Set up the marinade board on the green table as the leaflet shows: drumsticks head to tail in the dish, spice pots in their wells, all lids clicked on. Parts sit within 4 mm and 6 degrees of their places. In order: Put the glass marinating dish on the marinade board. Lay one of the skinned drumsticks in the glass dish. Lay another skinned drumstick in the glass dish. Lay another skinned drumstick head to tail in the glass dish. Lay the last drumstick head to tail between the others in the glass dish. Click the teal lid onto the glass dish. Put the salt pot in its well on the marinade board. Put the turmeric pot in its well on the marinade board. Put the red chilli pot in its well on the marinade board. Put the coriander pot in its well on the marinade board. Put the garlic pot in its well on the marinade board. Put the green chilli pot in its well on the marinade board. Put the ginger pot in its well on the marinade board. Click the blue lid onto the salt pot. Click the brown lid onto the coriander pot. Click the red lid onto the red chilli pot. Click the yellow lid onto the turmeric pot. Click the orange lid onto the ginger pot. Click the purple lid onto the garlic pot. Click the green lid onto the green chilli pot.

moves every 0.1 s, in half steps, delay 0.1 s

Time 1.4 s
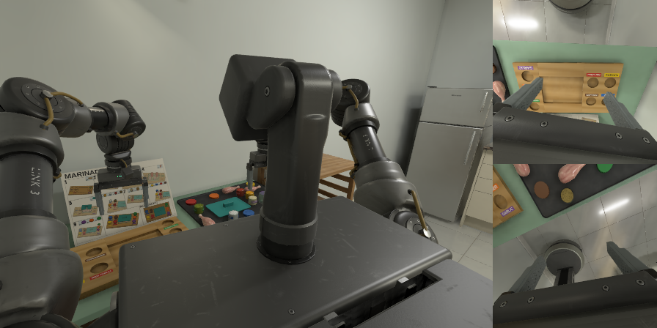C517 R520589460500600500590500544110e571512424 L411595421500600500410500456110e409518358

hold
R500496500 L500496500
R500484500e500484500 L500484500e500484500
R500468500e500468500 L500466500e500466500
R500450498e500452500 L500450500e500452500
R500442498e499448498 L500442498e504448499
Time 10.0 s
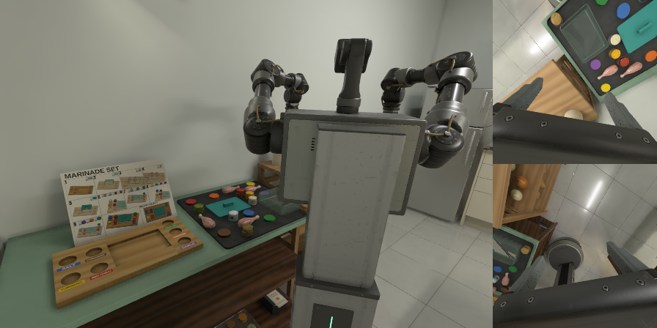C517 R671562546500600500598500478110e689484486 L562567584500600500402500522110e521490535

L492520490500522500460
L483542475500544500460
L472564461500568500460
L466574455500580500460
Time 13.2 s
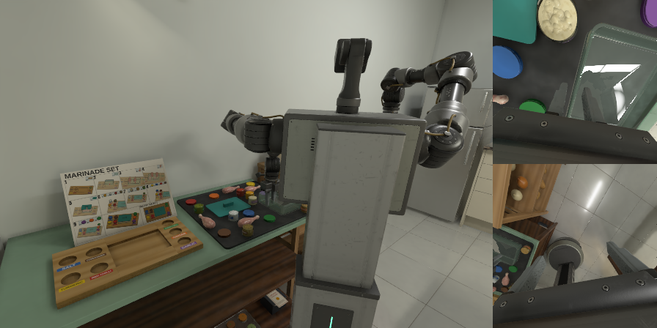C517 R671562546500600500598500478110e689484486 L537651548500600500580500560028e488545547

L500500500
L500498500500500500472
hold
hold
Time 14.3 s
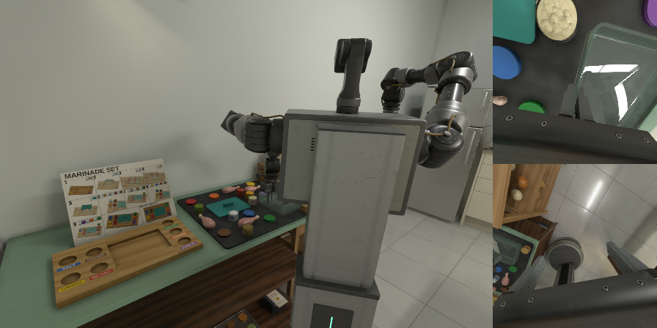C517 R671562546500600500598500478110e689484486 L537651548500600500580500560004e488545547

L504414501e484432496
L497394497503498497500e472420489
L461414484502488499500e440438477
L420448473502478499500e408466464
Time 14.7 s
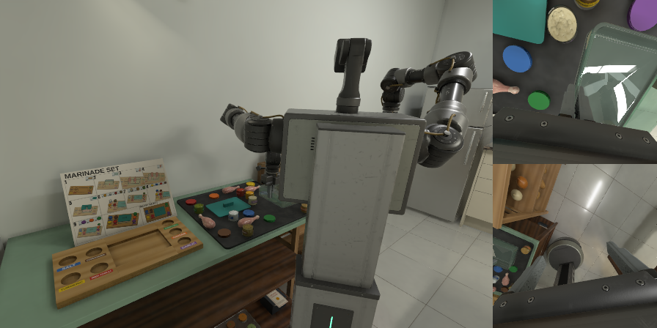C517 R671562546500600500598500478110e689484486 L536639548499600499580501560004e486535546

L388486463500470500500e384494452
L384496462500468498500e375514439
L384502462500468498500e370528426
L387502459500468498500e378524417
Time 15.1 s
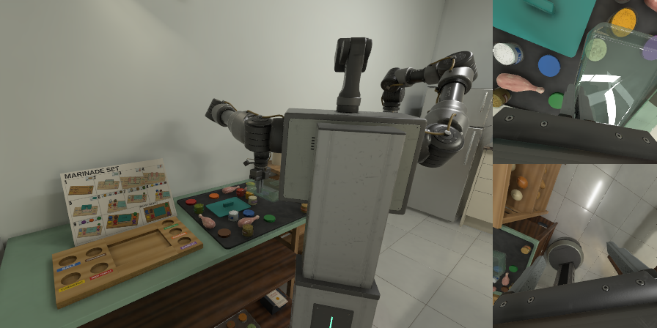C517 R671562546500600500598500478110e689484486 L519632542499600500568501573004e467532538

L389500455502468499500
L393500448502468500500
L395504440502466500500
L396502436502466500500
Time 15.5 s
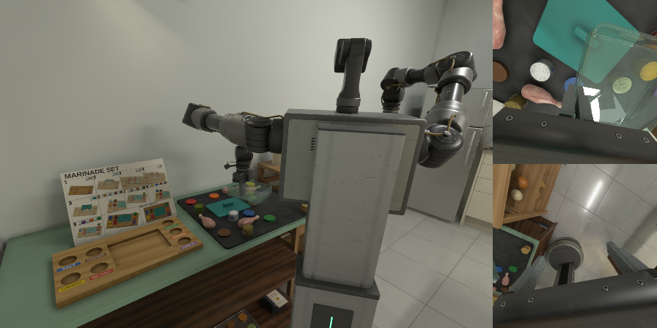C517 R671562546500600500598500478110e689484486 L500633535500600500554500584004e445536522

L400502429502466499500
L405502424502466499500
L412502421502466499500
L415502418500466500500
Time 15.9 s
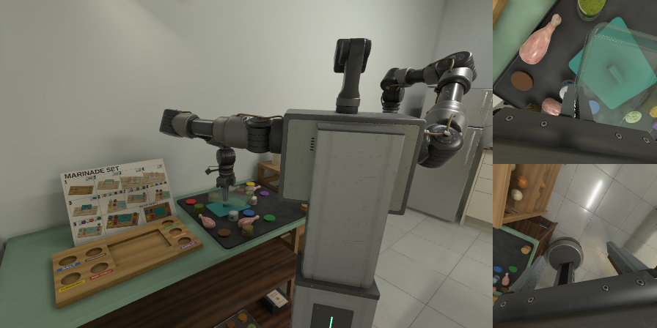C517 R671562546500600500598500478110e689484486 L478635520500600500530500595004e428541497

L415502416500466500500e457524344
L418502415502466500500e469500345
L417502410502466500500e483478348
L419500409503466503500e494466353
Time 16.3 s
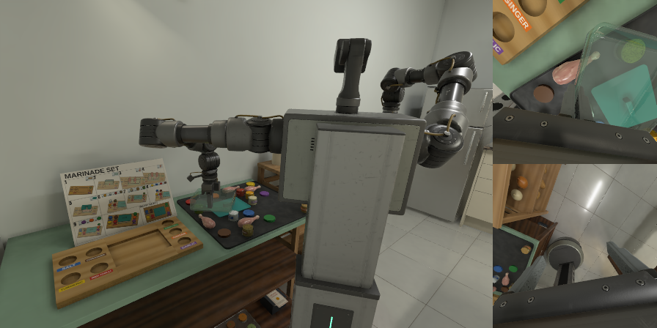C517 R671562546500600500598500478110e689484486 L461636504501600499508501600004e419545468

L421500407501466502500
L424500406504468501500
L424502404504466501500
L426502404504466501500e535482362
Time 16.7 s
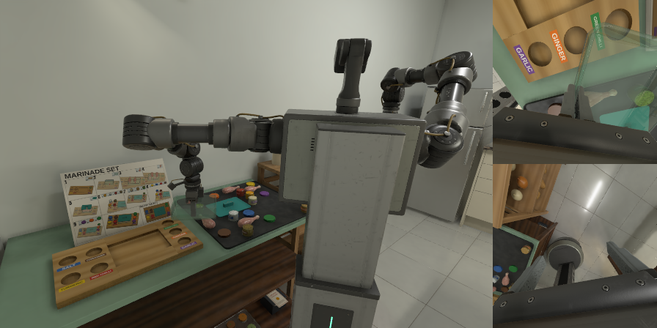C517 R671562546500600500598500478110e689484486 L448636489500600499488501599004e419539441

L426502404501466502500e539486380
L428502405502466500500e544490393
L426502404503466503500e548494400
L426502404503466503500e548494413
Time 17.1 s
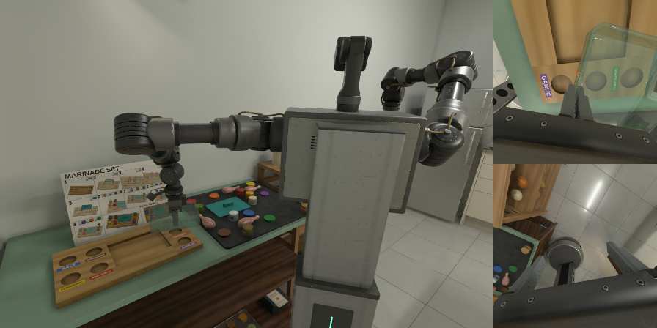C517 R671562546500600500598500478110e689484486 L432638468501600499464501593004e426536418

L426504404501466502500
L430510407502468500500e532478454
L441516426503474503500e521486472
L459518449501482502500
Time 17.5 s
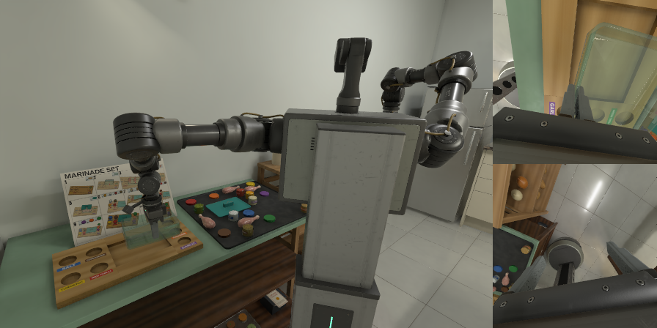C517 R671562546500600500598500478110e689484486 L418640450501600500444501583004e434534404

L479512475501490502500
hold
L500496500
hold
